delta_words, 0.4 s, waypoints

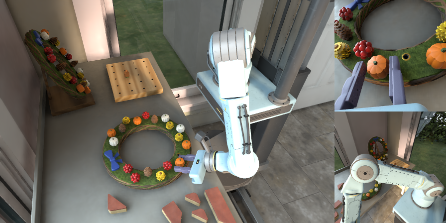R 53 679 480, -87 37 32, 35 0 94, 37. Base. Camera 724, 0 69 72, 100 0 0

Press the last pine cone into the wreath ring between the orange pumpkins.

R left 5 up 34 away 13 cw 2 B500500500
